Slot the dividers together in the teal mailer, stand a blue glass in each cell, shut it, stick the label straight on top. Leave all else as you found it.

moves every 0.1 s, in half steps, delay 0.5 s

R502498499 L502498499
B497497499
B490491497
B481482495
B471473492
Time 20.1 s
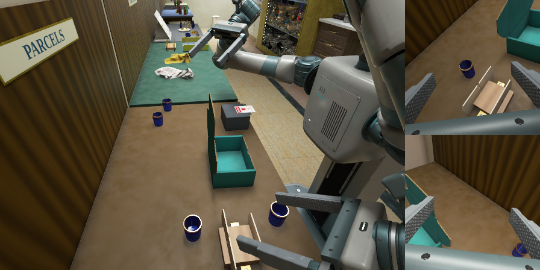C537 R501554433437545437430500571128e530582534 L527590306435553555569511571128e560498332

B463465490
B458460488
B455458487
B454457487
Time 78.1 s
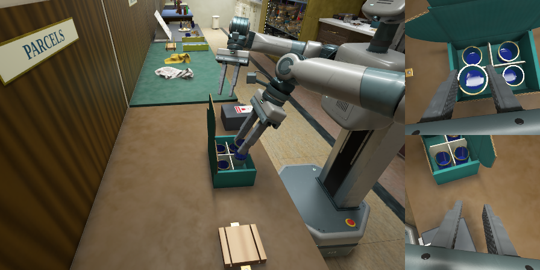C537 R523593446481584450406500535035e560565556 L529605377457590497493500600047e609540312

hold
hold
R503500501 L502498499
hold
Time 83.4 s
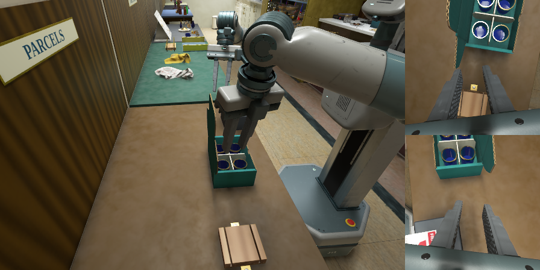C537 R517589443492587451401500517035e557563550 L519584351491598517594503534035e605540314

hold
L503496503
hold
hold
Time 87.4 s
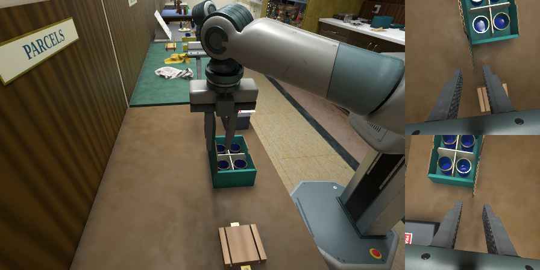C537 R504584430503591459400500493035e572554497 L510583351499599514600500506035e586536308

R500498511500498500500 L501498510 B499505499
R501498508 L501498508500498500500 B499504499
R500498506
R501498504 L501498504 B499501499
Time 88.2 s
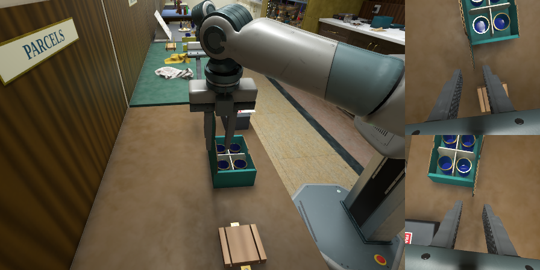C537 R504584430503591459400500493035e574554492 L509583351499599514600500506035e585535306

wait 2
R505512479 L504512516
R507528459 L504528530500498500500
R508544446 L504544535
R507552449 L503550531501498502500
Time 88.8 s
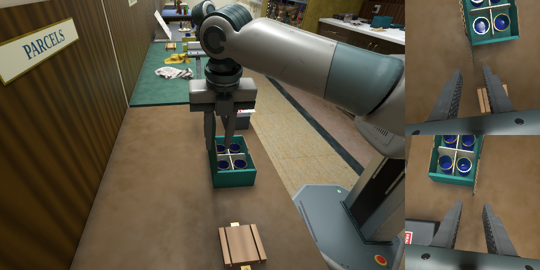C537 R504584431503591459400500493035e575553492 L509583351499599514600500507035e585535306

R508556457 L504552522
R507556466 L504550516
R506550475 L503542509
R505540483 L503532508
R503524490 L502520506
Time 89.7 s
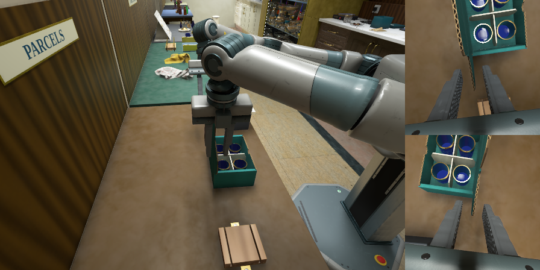C537 R505597419503591459400500493035e573562489 L510595358499599514600500507035e583540305

R503498501500500500465 L503498501500500500465
hold
hold
hold
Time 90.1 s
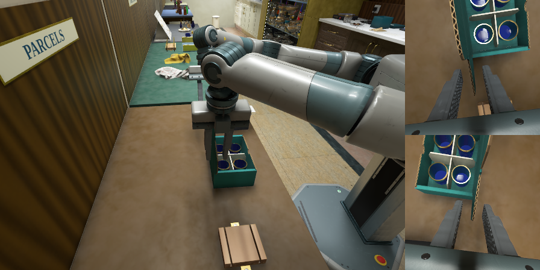C537 R506601418503591459400500493035e573564489 L510598358499599514600500508035e583542304

hold
hold
hold
hold
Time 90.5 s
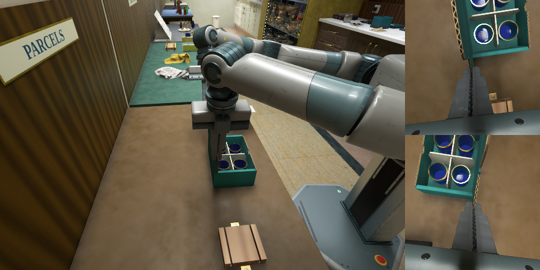C537 R505601418503591459400500493002e573564489 L510598358499599514600500508002e583542304

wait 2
R511498500500514500500 L507496502500486500500
R517498500500530500500 L511496502500470500500
R522498501500540500500 L514496503500458500500
R523498500500544500500 L514496503500454500500
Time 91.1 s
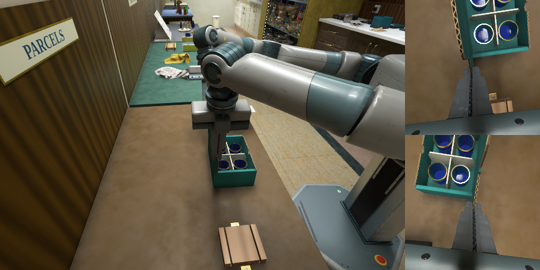C537 R505601418503591459400500493001e573564489 L510598358499599514600500508001e583542304

R523498498500546500500 L515498505500452500500e509486495
R522498496500546500500 L515498505499452498500
R521498494500546500500 L513496506499452498500
R521498494500546500500 L513496506499454498500
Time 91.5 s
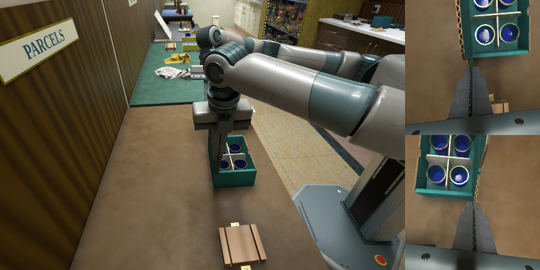C537 R507601418499591459400500503001e573564493 L510598358497599514599500517001e584541303

R519498493500546500500 L513496508499454498500
R518498491500546500500 L513496508499452498500
R518498491500546500500 L512496509499452498500
R517498489500546500500 L512498509500452500500
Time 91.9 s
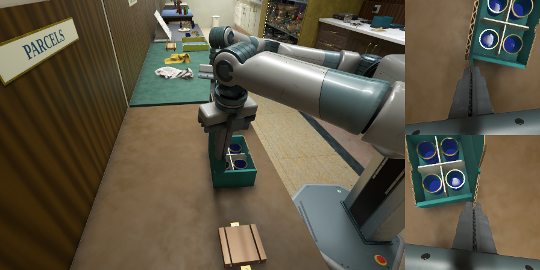C537 R510601417488591460404500529001e575565501 L512598359493599513590501543001e586539301

R517498489500546500500 L510496509499454498500
R515498488500546500500 L510496511499454498500
R515498488500546500500 L510496511499452498500e499480520
R514498486500546500500 L508498512499452498500
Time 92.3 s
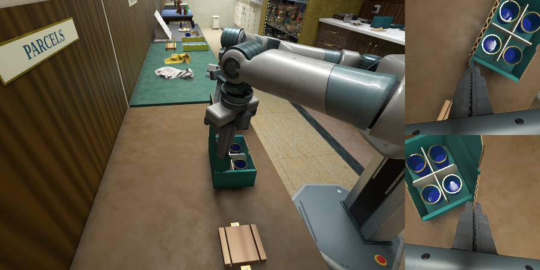C537 R513601416478591465415500553001e577563505 L514598360490599511576500565001e588537300

R514498486501546502500 L508496512499452498500
R512498485501546502500 L508496512499454498500
R512498485500546500500 L507496513499454498500
R509498484500546500500 L507496513499454498500
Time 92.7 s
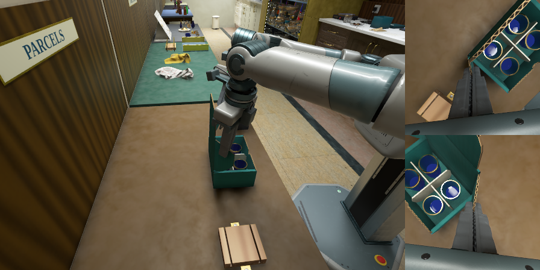C537 R515601414469591472433500574001e577560505 L515598361488599508556500583001e588534300

R509498484501548502500 L505496513499452498500
R507498485501548502500 L505496513499452498500
R507498483501546502500 L503496514499452498500
R505498485501544504500 L504498511498456501500
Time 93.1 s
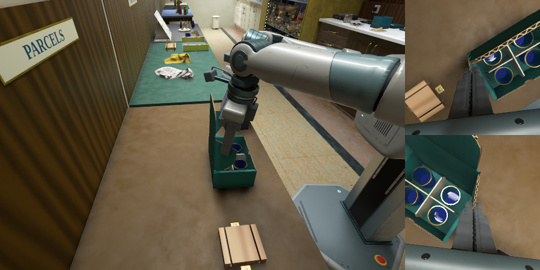C537 R517601411463591481455500589001e576557501 L516598363486599505531500595001e589531302

R512504492499532515500 L514502510498468513500e510478505
R522512496498518530500 L525506506497482529500e531472478
R529518503498506543500 L535512502495494540500e542470462
R531520504497500546500 L539514503497498544500e541476460
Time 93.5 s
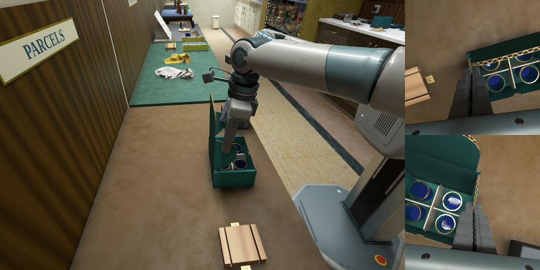C537 R518601408459591492481501598001e575554494 L516598365486599501505500600001e589528306

R529524504498500547500 L537518502495500544500e535480466
R527526505497500546500 L535522502495500544500e526484478
R527530505497502546500e495524504 L533524503494500543500e515494484
R525530504497502546500 L533526503494500543500e499514485
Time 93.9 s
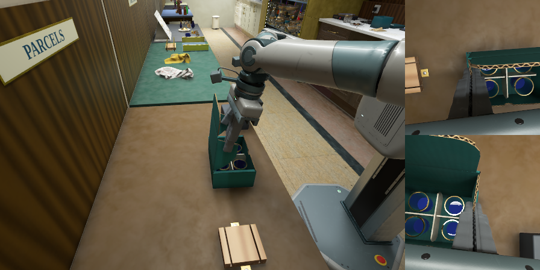C537 R520602407450586498498501600001e575552489 L518599367476597497487499599001e591525306

R523530505497502546500 L530528502495498544500e484536485
R520532503497502546500 L528530501497498544500
R518534502497502546500e488538466 L522530503497498544500
R516532503497502544500e490524459 L520528503496498542500e457558509
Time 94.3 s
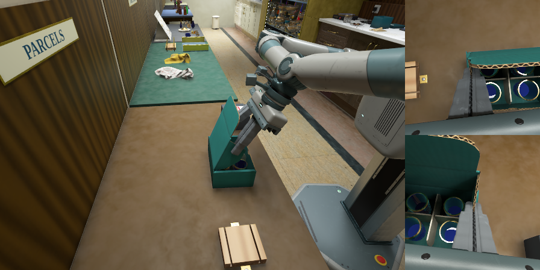C537 R524606407428569496497502600001e575555494 L524602367450587496488498599001e598521299

R512522504496500531500e492510467 L516520503497498529500e463550509
R510512503498500518500
hold
hold
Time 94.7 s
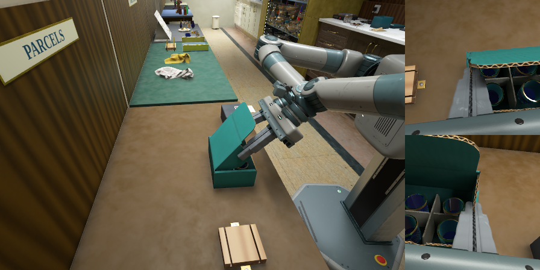C537 R527611407412548495496503600001e574561493 L528607367429570494489497599001e597525296

L501498502499500498500
hold
hold
hold
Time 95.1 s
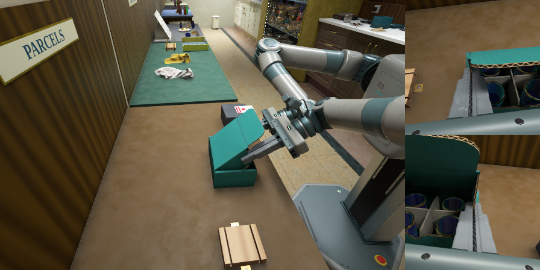C537 R529615407405532495496504600001e572563488 L530610367418557493489496599001e592532297

L503498501499498498514
hold
hold
hold
L512490504
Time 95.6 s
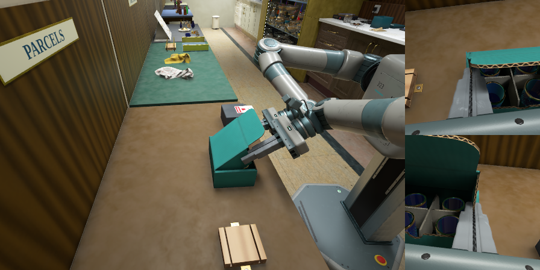C537 R529615407405532495496504600001e572563487 L530610368418557494490496599001e591533297

L531474504
L547464494500500494500
L554462472501500485500e552466460
L544466452499502475500e573466436
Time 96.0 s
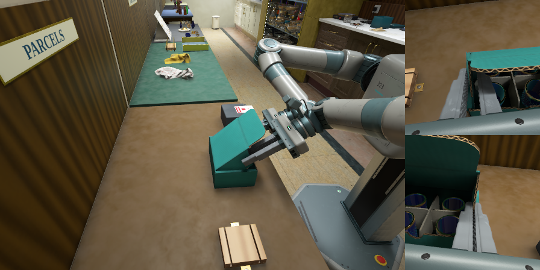C537 R529615407405531495496504600001e572563487 L530610367418557493489496599015e591533297

L529468439498506465500
R501498502 L512462445495514462500
L502450465493522462500
L497438486490530465500
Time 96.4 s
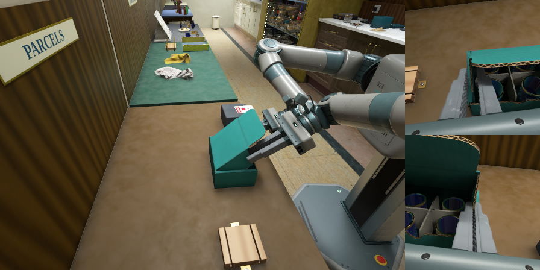C537 R529615407405531495496504600001e572563487 L536606366420560493489496599015e595529295

L494428500487534469500
L493426505485536469500e522468507
L494428506485536471500e511470517
L493436511486538473500
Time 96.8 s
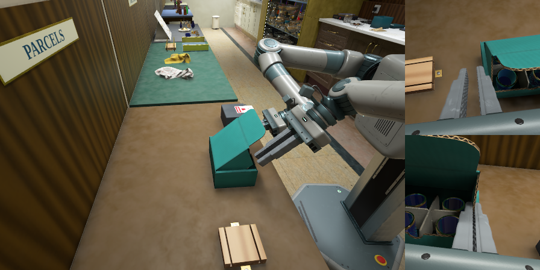C537 R529615407405532495496504600001e572563487 L539601357432573495493500600015e606526285

L493444515486540478500
L493454522484542480540
L493462528484544485540
L493472532485544488540
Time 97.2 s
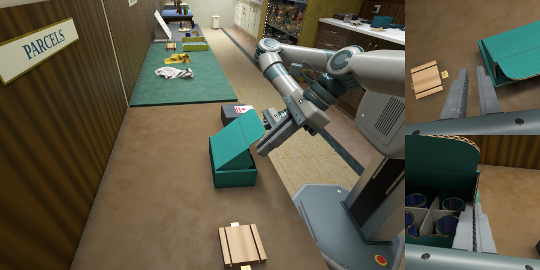C537 R529615407405532495496504600001e572563487 L538590356446584501512507599015e613521282

L493478534487546492515
L492486537487546494500
L493492541486546497500e471498532
L492498543487546498500e471500532
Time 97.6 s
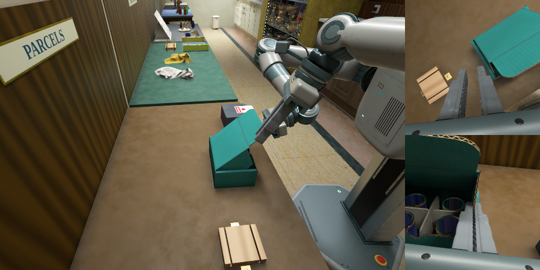C537 R529615407405532495496504600001e572563487 L537581359458591504535512593034e613518285

L492500543487546500500e470502530
L493502545489546500500e470508528
L490504544489546500500e468510529
L491506546490548501500e468512529
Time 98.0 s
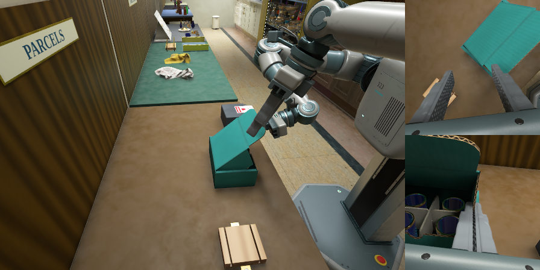C537 R529615407405532495496504600001e572563487 L535578364465593507559516579064e609517290

L493508547490548501500
L493508547490548501500
L493506547490546501500
L492506548490546501500
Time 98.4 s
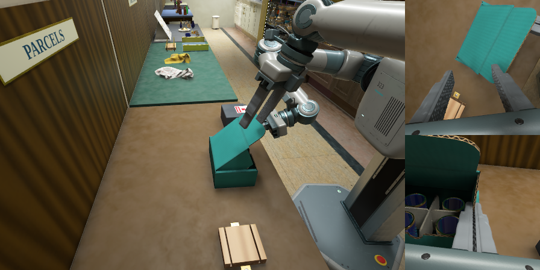C537 R529615407405532495496504600001e572563487 L533579371468594509578521560064e604517294

L492506548488546502500
L495506540490540501500
L496502525
hold
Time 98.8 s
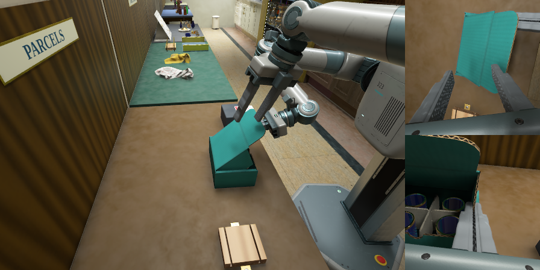C537 R529615407405532495496504600001e572563487 L532580379470595512591524535064e599519299

L501498504
hold
hold
L514514503
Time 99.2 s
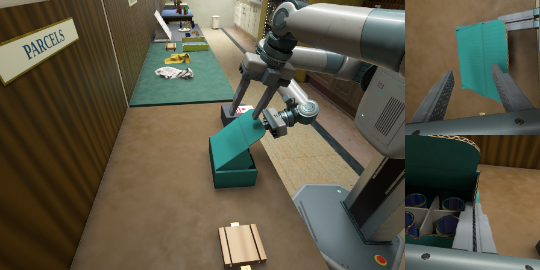C537 R529615407405532495496504600001e572563487 L530581386473595513596526510064e594521304

L527530503501500502500
L536546504499500504500e505508483
L533550503500500511500e508506480
L523552505499500520500e508504482
L513554502497500529500
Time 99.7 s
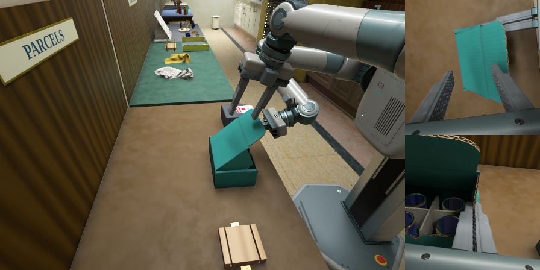C537 R529615407405532495496504600001e572563487 L530582386473595514596526507064e593521305

L504554501496500537500
L500548500497500539500
L501532502497502529500
R503498501499500498514
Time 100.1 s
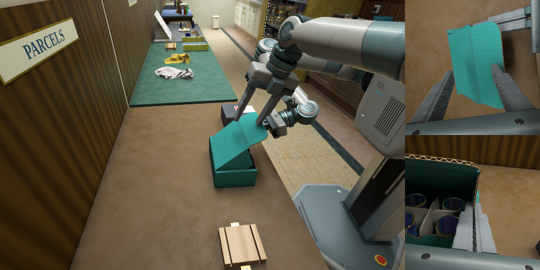C537 R529615407405531495496504600001e572564487 L535588387469594514595530507064e595522303

hold
hold
hold
R505496502
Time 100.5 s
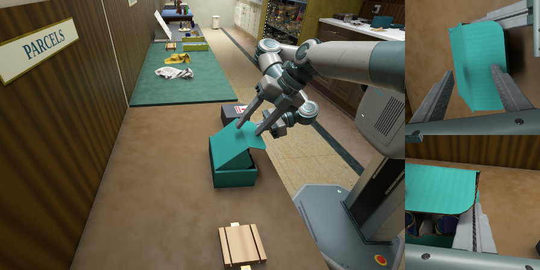C537 R529615407405531495496503600001e572564487 L536597387451586512587548507064e596522300

R524490502e502480489
R547482507499500498500e503472490
R557478524501500491500
R550478546501500480500
R523484564505494473500
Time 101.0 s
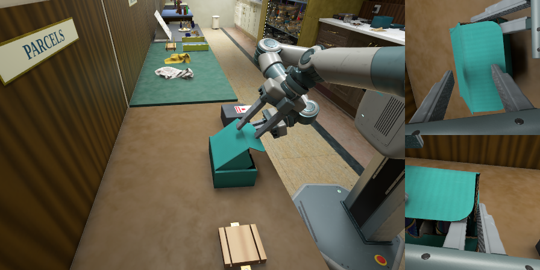C537 R529615407405532495496504600015e572564487 L536598387448585512585551506064e596523300

R496490567507486468500
R477494553511476471500
R465492534513466476500e549460614
R459492517514460485500
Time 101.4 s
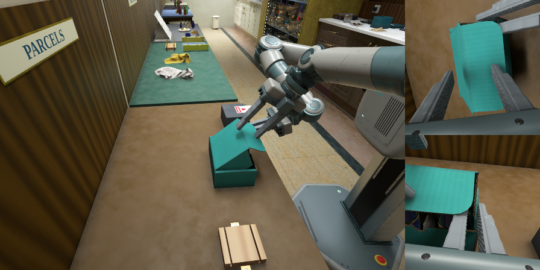C537 R534614408406533495496503600015e573560486 L536598387448585512586551506064e596523300

R456492507515456488500
R457494505516456490500
R456490503514454491500e539476560
R458492502514454491500e537470549
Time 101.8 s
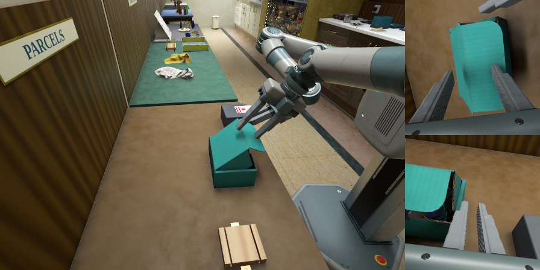C537 R536612418413548491490500599015e578554503 L536598387448585512586551506064e596523300

R459492504513454489500
R461492503513454489500
R461490503514456491500
R463492505514456491500e516450490
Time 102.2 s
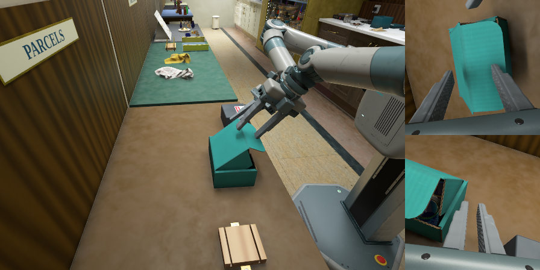C537 R528611420421557476467494594015e585549518 L536598387449585512586551506064e596523300

R463490505514456491500e509450478
R461490503512458492500e501470480 L500500500501500502500
R462488501513460493500e487512488
R463494496513460493500e471554491
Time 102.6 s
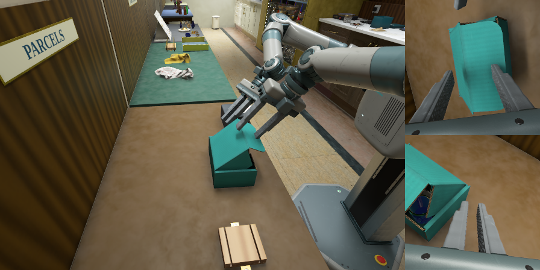C537 R521610421433564462443489582015e591543524 L536598387449585512586551506064e596523300

R465498491514458491484e460574484
R466502482513456489500e451576464
R468504471515456488500
R470510451515456488500
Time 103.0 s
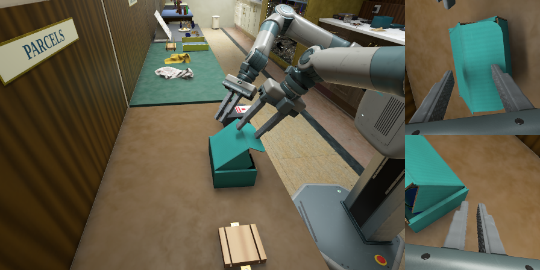C537 R515609422448571452424487564015e593535523 L536598387448585512586551506064e596523300

R470518434517456488500
R471522419516458486500
R472526410516458486500
R477526413517462488500
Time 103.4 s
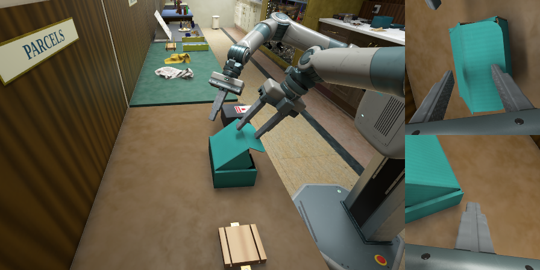C537 R508609421463577448411487544000e588544520 L536598387448585512586551506064e596523300

R484528419514468491500
R486526426513474493500
R495532434509480495500
R507540436507486495500
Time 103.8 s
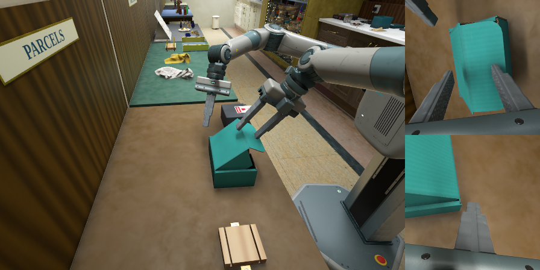C537 R501612410485584449402492517000e576555496 L536598387448585512586551506064e596523300

R518548443
R526550448 L501498502
R531540463
R537528478
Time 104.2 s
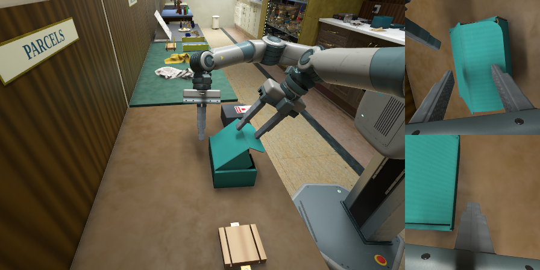C537 R498616398499588453400498499000e572559475 L536598387448585512586551506064e596523300

R533514492
R523504500
hold
hold
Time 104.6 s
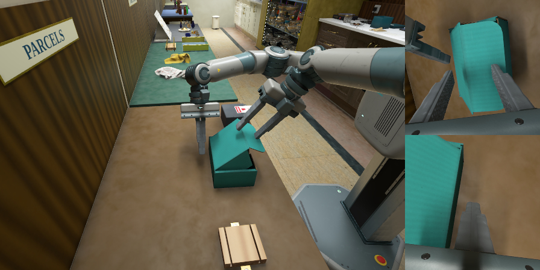C537 R500623387504590456400500493000e572565460 L536598387448585512586551506064e596523300

hold
hold
L496508499497500516500
L491516499496500531500
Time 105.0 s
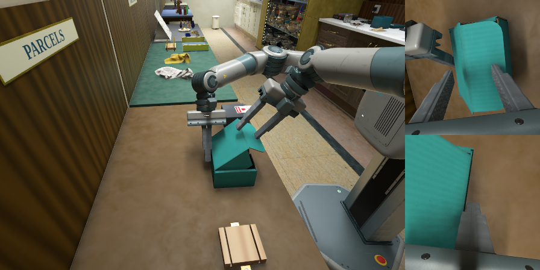C537 R505627384503590456400500493000e571565465 L536598387448585512586551506064e596523300

L487522498496500542500e484514510
L485522501497500544479e479520512
L485522501497500539500e473526514
L488522502498500535500e469532515
